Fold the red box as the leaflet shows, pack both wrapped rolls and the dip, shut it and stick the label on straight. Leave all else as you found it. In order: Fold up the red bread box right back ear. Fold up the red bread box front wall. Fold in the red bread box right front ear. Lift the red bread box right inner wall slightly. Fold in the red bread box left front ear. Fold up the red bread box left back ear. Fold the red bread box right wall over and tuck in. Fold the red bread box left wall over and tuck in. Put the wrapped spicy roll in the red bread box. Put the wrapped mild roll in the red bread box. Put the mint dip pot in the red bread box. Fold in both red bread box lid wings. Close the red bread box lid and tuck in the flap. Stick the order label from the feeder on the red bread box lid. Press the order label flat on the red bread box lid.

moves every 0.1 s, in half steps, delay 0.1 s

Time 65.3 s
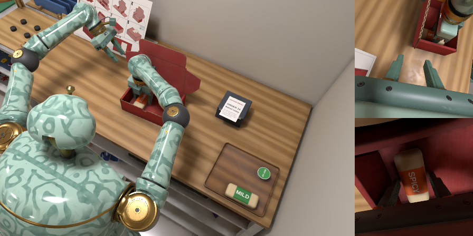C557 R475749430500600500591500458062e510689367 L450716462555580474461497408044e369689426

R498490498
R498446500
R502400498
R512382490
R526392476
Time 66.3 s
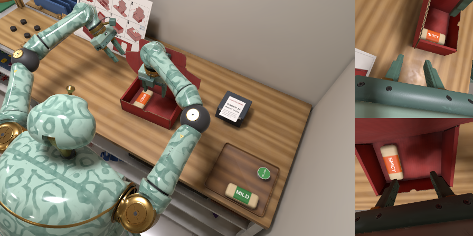C557 R492722418500600501595500469068e527674355 L451716462555580474461497408044e369689426

R601506420498454500500
R598506415498454500500
R592506412498456500500
R585508405498456500500 L498498498
R578510400498454500500
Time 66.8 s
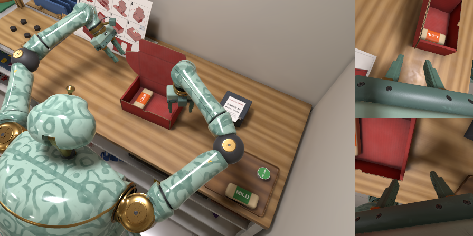C557 R518723397500600501600500510068e550680333 L450716462555580474461497408044e369689426

R577508396498454500500
R575508395496456499500
R575508397496456499500
R575508397498454500500
R575508397498454500500
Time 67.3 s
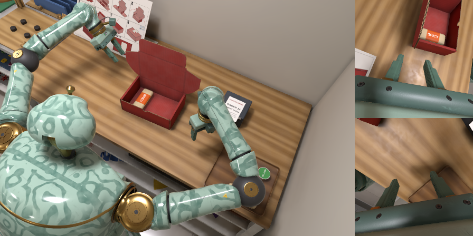C557 R538725370500600501587500549068e562688304 L450716462555580474461497408044e369689426

R575508395498456500500
R575508397498456500500
R575508397498456500500
R575508397498460500500
R572512399498468500500
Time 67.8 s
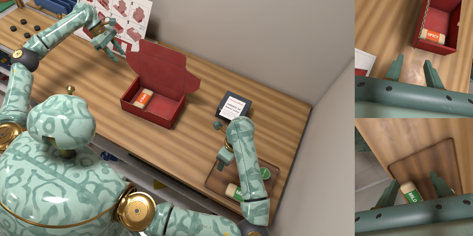C557 R558727343499600501560500580068e561696275 L450715461555580474461497408044e369689426

R567530408498480500500
R556544422
R533532453
hold
R500500498
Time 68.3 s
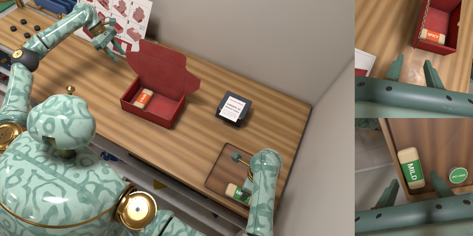C557 R574734323499600500547500588068e554701257 L450715461555580474461497408044e369689426

hold
R498504498
R496524497500496498500
R494544497500492498497
R494552497500494500500
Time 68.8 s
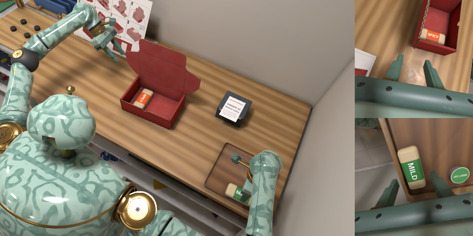C557 R574736322500600500546500589068e554701256 L450715461555580474461497408044e369689426

R496550497500498500497
R500538498e499510494
R500526500502500500497
R498512500
R498502498500500500497
